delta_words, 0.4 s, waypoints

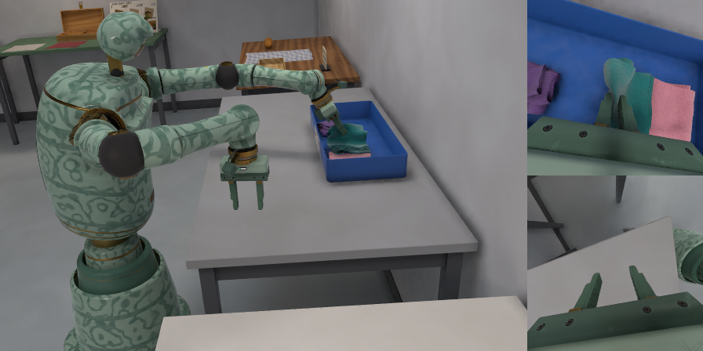R -79 589 1084, 0 100 0, -99 0 12, 50. L 231 626 1642, 51 86 1, 2 0 -100, 12. Base. Camera 1510, -3 43 90, 100 7 0

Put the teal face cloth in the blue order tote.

R right 1 away 1 tipaway 0 L down 30 away 60 tipright 1 close 5 B500499500
